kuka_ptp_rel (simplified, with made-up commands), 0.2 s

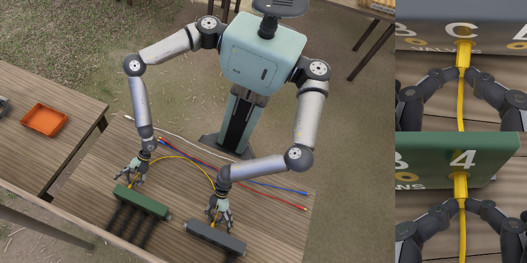R joints 82 38 -131 85 -13 -36 -152, 691 -283 894, 69 -6 -72, 9 -98 17, 2, tips 0 -10 143, 23 80 144, 0 9 145, -23 78 145. L joints 83 17 -126 84 -49 -40 -110, 647 154 896, 58 19 -79, 11 -98 -16, 1, tips 0 11 143, 23 -79 144, 0 -8 145, -23 -79 145. Torso joints 880. Base. Camera 941 142 2148, -46 -20 -86, -49 87 6

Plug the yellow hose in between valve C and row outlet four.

R: PTP_REL {A1 -0.05, A2 -0.11, A3 0.05, A4 -0.20, A5 -0.02, A6 0.10, A7 0.02}
R: GRIP(0.0)
R: SET_thumb({thumb_x 0.0, thumb_y -10.5, thumb_z 10.4})
R: SET_index({index_x 0.0, index_y 5.9, index_z -3.7})
R: SET_middle({middle_x 0.0, middle_y 12.4, middle_z 19.5})
R: SET_ring({ring_x 0.0, ring_y 6.4, ring_z -3.4})
L: PTP_REL {A1 0.01, A2 -0.10, A3 0.06, A4 -0.22, A5 -0.02, A6 0.13, A7 -0.09}
L: GRIP(0.0)
L: SET_thumb({thumb_x 0.0, thumb_y 11.6, thumb_z 12.0})
L: SET_index({index_x 0.0, index_y -6.0, index_z -2.5})
L: SET_middle({middle_x 0.0, middle_y -11.9, middle_z 20.1})
L: SET_ring({ring_x 0.0, ring_y -6.1, ring_z -3.5})
SET_base({forward -0.2, left 0.0, turn_left -0.06})
